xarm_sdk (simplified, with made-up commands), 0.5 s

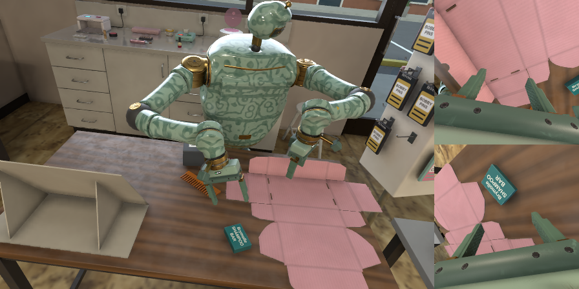R 596 -185 90, 30 31 -90, -35 -84 -41, 90. L 535 49 137, -4 -1 -100, 63 -77 -2, 74. Base. Camera 1140 -382 686, -79 20 -57, 19 98 8
right.set_servo_cartesian([596.5, -185.4, 89.5, -155.7, -7.9, -26.4])
right.set_gripper_position(693)
left.set_servo_cartesian([534.7, 48.6, 137.3, -179.0, 2.3, 39.3])
left.set_gripper_position(575)
base.move(0.0, 0.0, 0.0)

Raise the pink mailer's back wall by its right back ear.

right.set_servo_cartesian([596.4, -185.1, 89.6, -155.7, -7.9, -26.4])
base.move(-25.0, -14.3, 6.6)
